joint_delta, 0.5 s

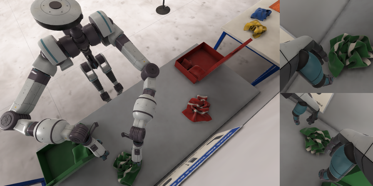R joints 88 61 -71 111 56 -72 52, 714 -290 1004, -9 0 -100, 100 -1 -9, 56, tips 22 20 153, 30 96 154, 5 96 154. L joints 90 13 -76 67 56 -56 20, 883 -127 925, 1 0 -100, -81 58 0, 45, tips 21 -25 153, 30 -91 155, 6 -90 154. Torso joints 499. Base. Camera 942 -53 1988, -38 20 -90, 58 81 -7

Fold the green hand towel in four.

R500500500500500500500501t500500500i500500500m500499500 L493465503421524537426501t500500500i500500500m500500500 B500500500
